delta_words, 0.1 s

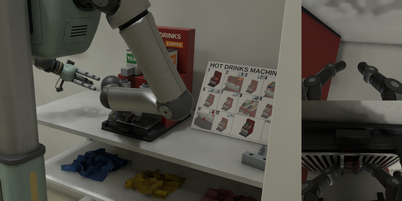R -74 509 1379, 24 73 64, -93 -2 37, 31, tips 0 -26 144, 23 82 143, 0 23 146, -23 82 144. L -280 432 1627, 75 51 42, -54 12 83, 20, tips 0 20 145, 23 -99 132, 0 -18 147, -23 -103 129. Base. Camera 576, 0 30 95, 100 -2 0

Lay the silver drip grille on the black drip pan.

R right 0 tipleft 1 close 15t500535483i500496502m500453471r500500500 L right 0 close 1t500499500i500495495m500500499r500500500 B500500500
